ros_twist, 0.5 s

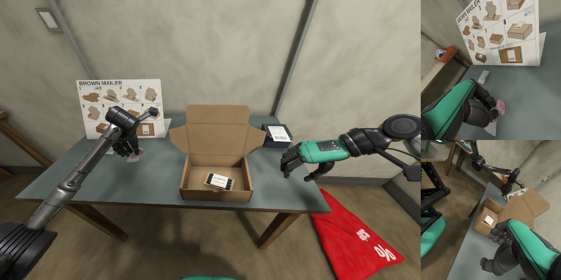R 400 -241 943, 1 13 -99, 16 98 13, 45, tips 15 17 124, 21 76 125, 4 76 125, -13 77 122, -28 80 109. L 530 330 893, 0 -1 -100, -58 -82 1, 1, tips 16 -35 125, 21 -52 126, 4 -50 126, -13 -47 121, -28 -49 109. Base. Camera 145 4 1298, 75 4 -66, 4 -100 -1

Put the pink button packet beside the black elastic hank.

right_twist: {linear: {x: 0.000, y: 0.000, z: 0.000}, angular: {x: 0.00, y: 0.00, z: 0.00}}
right_gripper: {position: 0.045}
right_thumb: {thumb_x: 0.000, thumb_y: 0.000, thumb_z: 0.000}
right_index: {index_x: 0.000, index_y: 0.000, index_z: 0.000}
right_middle: {middle_x: 0.000, middle_y: 0.000, middle_z: 0.000}
right_ring: {ring_x: 0.000, ring_y: 0.000, ring_z: 0.000}
right_little: {little_x: 0.000, little_y: 0.000, little_z: 0.000}
left_twist: {linear: {x: -0.085, y: -0.134, z: 0.074}, angular: {x: -0.02, y: -0.03, z: -0.69}}
left_gripper: {position: 0.000}
left_thumb: {thumb_x: 0.000, thumb_y: 0.000, thumb_z: 0.000}
left_index: {index_x: 0.000, index_y: 0.000, index_z: 0.000}
left_middle: {middle_x: 0.000, middle_y: 0.000, middle_z: 0.000}
left_ring: {ring_x: 0.000, ring_y: 0.000, ring_z: 0.000}
left_little: {little_x: 0.000, little_y: 0.000, little_z: 0.000}
cmd_vel: {linear: {x: 0.000, y: 0.000}, angular: {z: 0.000}}
